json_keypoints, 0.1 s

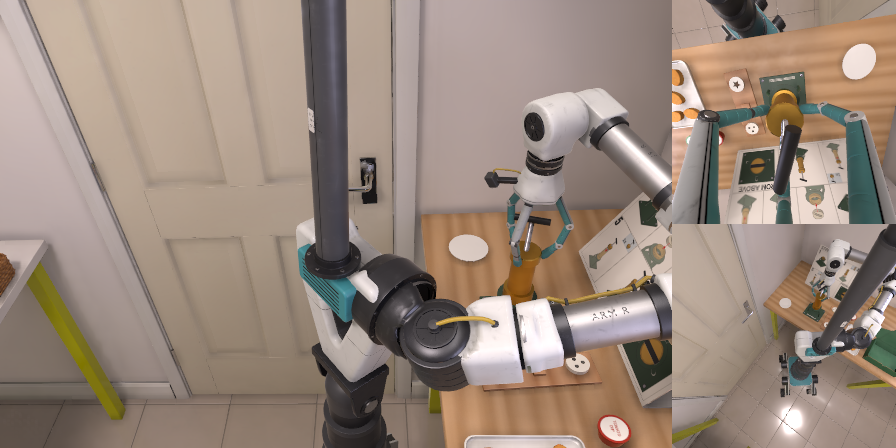R 375 -91 210, 0 0 -100, 97 25 0, 51, tips 0 -31 199, 28 17 199, -28 17 199. Base. Camera -338 -556 985, 40 65 -65, 81 -58 -7
{"arm": {"points": [375.1, -91.9, 329.7, 341.0, -100.2, 209.6, 409.6, -82.7, 209.7], "thumb": [0.0, -30.7, 198.8], "index": [28.1, 16.6, 199.2], "middle": [-27.6, 16.5, 199.1]}, "base": [0.0, 0.0, 0.000]}

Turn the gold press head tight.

{"arm": {"points": [375.6, -91.4, 329.9, 349.6, -81.1, 209.9, 402.2, -100.9, 210.0], "thumb": [0.0, -3.4, 190.7], "index": [-7.3, -4.9, 185.8], "middle": [7.4, -3.6, 185.9]}}
